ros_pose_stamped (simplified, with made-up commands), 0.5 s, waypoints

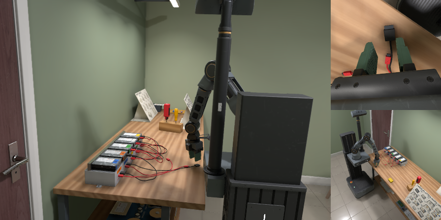R 313 234 54, 10 -13 -99, -79 -61 0, 37. Base. Camera -1046 283 598, 98 9 -20, 10 -99 3
pose: {position: {x: 0.3127, y: 0.2339, z: 0.0537}, orientation: {x: 0.894, y: -0.439, z: 0.077, w: 0.038}}
gripper: {position: 0.0366}
base: {forward: 0.0000, left: 0.0000, turn_left: 0.000}

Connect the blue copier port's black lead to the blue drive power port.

pose: {position: {x: 0.3047, y: 0.2319, z: 0.0140}, orientation: {x: 0.882, y: -0.464, z: 0.076, w: 0.040}}
gripper: {position: 0.0286}
